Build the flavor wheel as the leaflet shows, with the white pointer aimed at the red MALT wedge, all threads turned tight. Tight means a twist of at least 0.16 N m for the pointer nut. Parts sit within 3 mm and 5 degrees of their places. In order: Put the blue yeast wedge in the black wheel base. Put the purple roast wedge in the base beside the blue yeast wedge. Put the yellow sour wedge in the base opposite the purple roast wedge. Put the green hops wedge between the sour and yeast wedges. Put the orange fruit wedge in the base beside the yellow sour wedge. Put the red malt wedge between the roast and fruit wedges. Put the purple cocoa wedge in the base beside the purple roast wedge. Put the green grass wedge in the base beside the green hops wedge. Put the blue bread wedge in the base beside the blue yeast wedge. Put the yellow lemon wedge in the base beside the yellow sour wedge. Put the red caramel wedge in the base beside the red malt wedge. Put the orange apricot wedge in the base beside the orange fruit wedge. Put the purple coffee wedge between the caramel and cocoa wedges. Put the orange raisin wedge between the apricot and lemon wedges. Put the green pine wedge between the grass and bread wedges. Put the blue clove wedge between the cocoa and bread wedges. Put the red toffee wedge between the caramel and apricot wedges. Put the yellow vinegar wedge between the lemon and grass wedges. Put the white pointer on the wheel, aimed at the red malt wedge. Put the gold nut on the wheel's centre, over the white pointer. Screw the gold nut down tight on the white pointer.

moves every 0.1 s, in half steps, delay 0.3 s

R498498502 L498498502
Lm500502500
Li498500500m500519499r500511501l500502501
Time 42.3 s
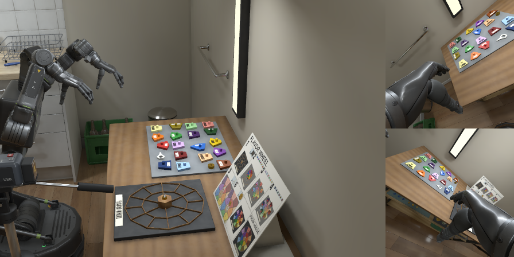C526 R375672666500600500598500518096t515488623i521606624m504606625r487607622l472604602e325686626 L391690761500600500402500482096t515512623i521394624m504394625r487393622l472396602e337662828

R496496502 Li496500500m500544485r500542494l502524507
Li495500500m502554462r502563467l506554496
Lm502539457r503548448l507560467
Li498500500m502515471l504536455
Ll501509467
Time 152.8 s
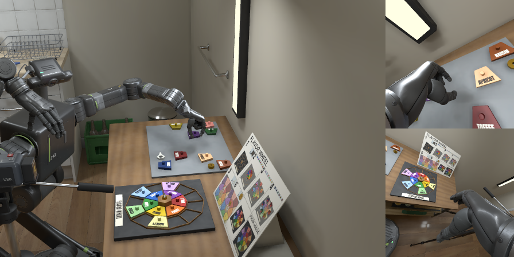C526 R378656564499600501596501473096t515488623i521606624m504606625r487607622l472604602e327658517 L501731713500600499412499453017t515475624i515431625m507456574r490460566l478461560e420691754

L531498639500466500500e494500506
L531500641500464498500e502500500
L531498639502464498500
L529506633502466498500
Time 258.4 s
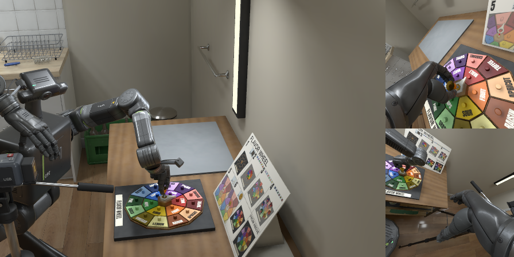C526 R384656529499600501596501473096t515488623i521606624m504606625r487607622l472604602e332658482 L468732593500600500481500402022t515472624i523437625m507434625r490457556l478458551e439664639

L500506502
L498506502
L498508502
L498510502
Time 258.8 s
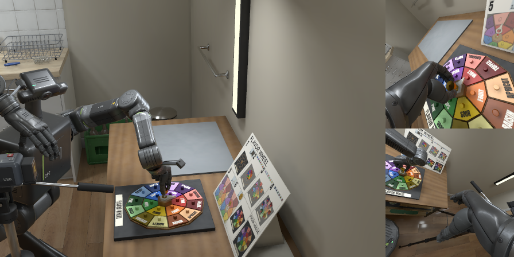C526 R384656529499600501596501473096t515488623i521606624m504606625r487607622l472604602e332658482 L470733592500600500481500402022t515472624i523437625m507434625r490457556l478458551e439665639

L498512502
L498510502
L498506502
Lm499508497
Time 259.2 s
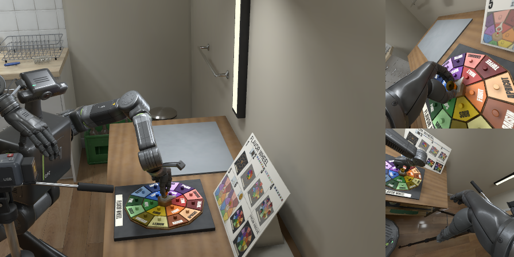C526 R384656529499600501596501473096t515488623i521606624m504606625r487607622l472604602e332658482 L470734592500600500481500402021t515472624i523437625m507434625r490457556l478458551e439666638

L498498502
hold
hold
hold
hold
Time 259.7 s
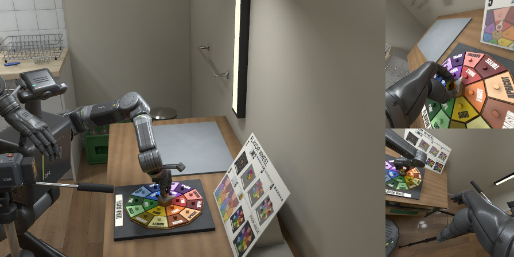C526 R384656529499600501596501473096t515488623i521606624m504606625r487607622l472604602e332658482 L470736593500600500481500402021t515471624i524437625m506434625r490457556l478458551e440667638

hold
L498498500500520500500
L498498500500546500500
L500498500500580500500
L500498500498602500500e501468556
L500498500498614500500t500489497i500505499m500506498
L500498500498618500500e502474588
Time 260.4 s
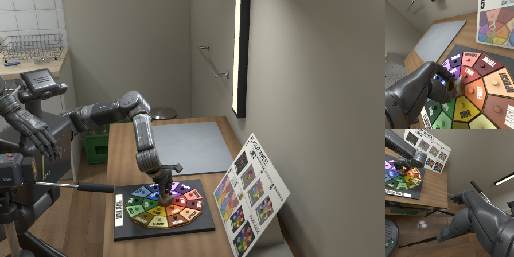C526 R384656529499600501596501473096t515488623i521606624m504606625r487607622l472604602e332658482 L469736592500600500468500405021t516471624i523436625m506434625r490457556l478458551e440666640

L500498500500618498500
L500498500500618498500t501488497e500494602
L500498502500618500500i499503499
L500498502498616500500e498522606
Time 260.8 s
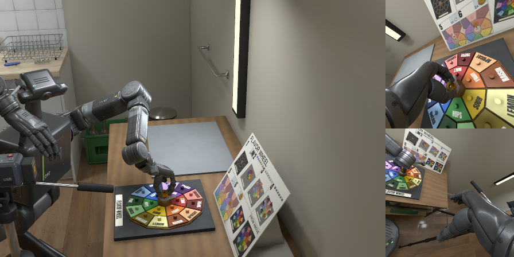C526 R384656529499600501596501473096t515488623i521606624m504606625r487607622l472604602e332658482 L469736592499600500413499451021t515472624i524437625m506435625r490457556l478458551e440660654

L500498502498610500500t501488497
L500498502498602500500e492518574
L502498500498590500500
L502498500498582500500e497522540
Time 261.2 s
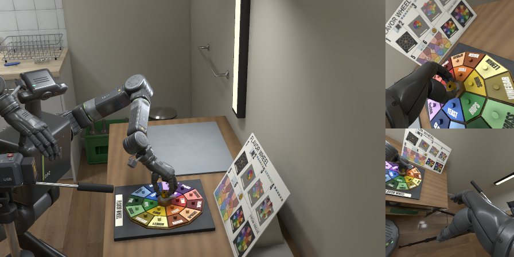C526 R384656529499600501596501473096t515488623i521606624m504606625r487607622l472604602e332658482 L469736592499600501404499528021t515473624i524438625m506435625r490457556l478458551e440661674

L502498500498576500500
L502498500498578502500e515572528
L502498500498580502500e522602520
L502498500498584502500
